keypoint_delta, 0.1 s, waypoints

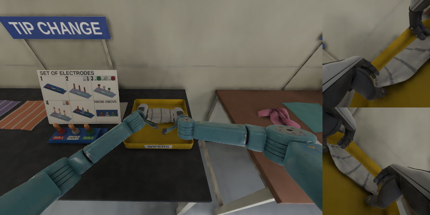R 83 505 441, 0 93 37, 1 -37 93, 44, tips 15 17 124, 21 76 125, 4 76 125. L -92 505 470, 0 93 37, -1 37 -93, 41, tips 15 -19 124, 21 -75 126, 4 -75 125. Base. Head 0 43. Camera 537, 0 68 73, 100 0 0

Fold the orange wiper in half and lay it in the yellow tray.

R501493475501498503501501495t500501500i500500500m500500500 L498497474500501495500497504t500501500i500500500m500500500 B500500500 E501500
